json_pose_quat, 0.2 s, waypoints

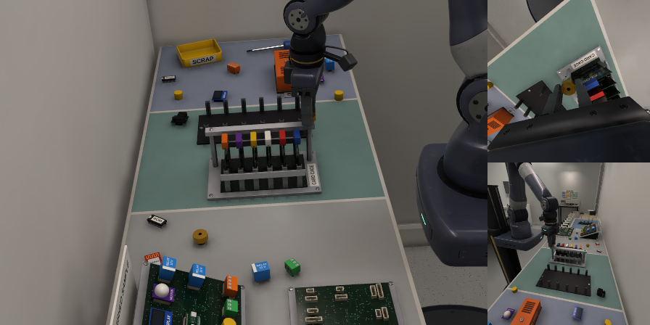R 380 -138 121, 0 0 -100, 17 99 0, 27. Base. Camera 379 1044 865, 10 -80 -59, -100 -7 -7
{"arm": {"position": [0.380, -0.138, 0.121], "rotation": [0.000, -0.086, -0.996, 0.000], "gripper": 0.027}, "base": [0.000, 0.000, 0.000]}

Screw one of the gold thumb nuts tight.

{"arm": {"position": [0.381, -0.138, 0.121], "gripper": 0.042}}
